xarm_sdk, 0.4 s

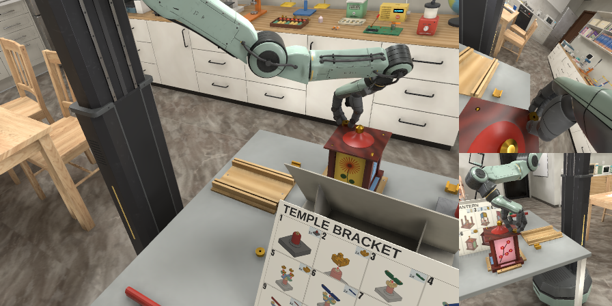R 519 358 197, 0 0 -100, -90 43 0, 18, tips 20 37 148, 31 73 150, 8 74 150, -13 48 76. Base. Camera 744 -626 824, -47 65 -60, 85 51 -11
arm.set_servo_cartesian([518.7, 357.9, 196.8, -179.9, 0.0, -115.2])
arm.set_gripper_position(132)
arm.move_thumb(19.6, 37.0, 148.4)
arm.move_index(30.7, 73.5, 150.2)
arm.move_middle(8.1, 74.4, 149.8)
arm.move_ring(-13.3, 48.4, 76.0)
base.move(0.0, 0.0, 0.0)

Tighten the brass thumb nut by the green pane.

arm.set_servo_cartesian([518.6, 357.2, 197.1, -180.0, -0.1, -132.0])
arm.set_gripper_position(12)
arm.move_thumb(22.6, 61.2, 140.1)
arm.move_index(28.6, 60.5, 145.2)
arm.move_middle(7.0, 62.3, 144.6)
arm.move_ring(-13.3, 49.5, 70.7)
base.move(0.1, 0.0, 0.0)
